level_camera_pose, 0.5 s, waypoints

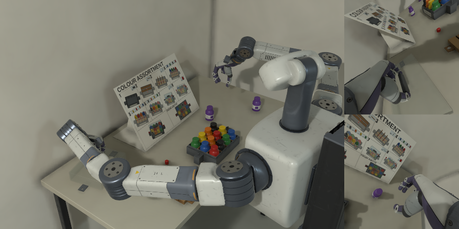R 213 862 1577, 0 100 0, -68 0 73, 42, tips 15 18 125, 24 75 125, 6 75 125, -10 40 66, -21 39 60. L -314 994 1202, 0 100 0, -40 0 -92, 35, tips 15 -12 125, 16 -82 125, 6 -43 64, -10 -41 58, -20 -38 54. Base. Camera 1833, -1 55 84, 100 2 0
R553715644500600500432500573042t500500500i500500500m500500500r500500500l500500500 L421748551500600500460500408035t500500500i500500500m500500500r500500500l500500500 B500500500

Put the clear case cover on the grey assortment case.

R553715644500600500432500573043i500501500 L425728551500600500460500408021t501482498i501517498l501500500 B500501500
